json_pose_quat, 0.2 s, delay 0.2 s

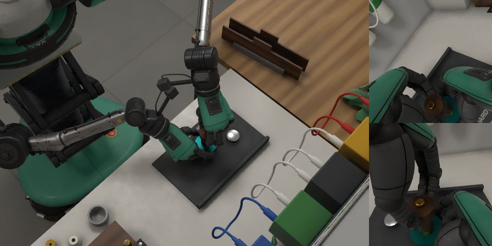R 561 210 26, 13 67 -73, 98 -19 0, 34, tips 16 13 125, 16 80 125, 6 44 64, -10 41 58, -22 40 52. L 563 216 88, -7 2 -100, -96 28 7, 29, tips 19 -24 124, 23 -69 125, 5 -67 124, -10 -41 57, -21 -41 52. Base. Camera 946 -171 1128, -37 30 -88, 63 78 0
{"right": {"position": [0.561, 0.210, 0.026], "rotation": [0.234, -0.719, -0.591, -0.281], "gripper": 0.034, "thumb": [0.016, 0.013, 0.125], "index": [0.016, 0.080, 0.125], "middle": [0.006, 0.044, 0.064], "ring": [-0.010, 0.041, 0.058], "little": [-0.022, 0.040, 0.052]}, "left": {"position": [0.563, 0.216, 0.088], "rotation": [0.019, 0.598, -0.801, -0.029], "gripper": 0.029, "thumb": [0.019, -0.024, 0.124], "index": [0.023, -0.069, 0.125], "middle": [0.005, -0.067, 0.124], "ring": [-0.010, -0.041, 0.057], "little": [-0.021, -0.041, 0.052]}, "base": [0.000, 0.000, 0.000]}

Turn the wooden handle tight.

{"right": {"position": [0.561, 0.211, 0.026], "rotation": [0.236, -0.718, -0.592, -0.280], "gripper": 0.020, "thumb": [0.016, 0.029, 0.123], "index": [0.017, 0.061, 0.122], "middle": [0.006, 0.045, 0.063], "ring": [-0.010, 0.042, 0.056], "little": [-0.022, 0.041, 0.051]}, "left": {"position": [0.562, 0.214, 0.082], "rotation": [0.016, 0.472, -0.881, -0.031], "gripper": 0.014, "thumb": [0.017, -0.063, 0.108], "index": [0.021, -0.048, 0.118], "middle": [0.006, -0.051, 0.118], "ring": [-0.010, -0.043, 0.056]}}
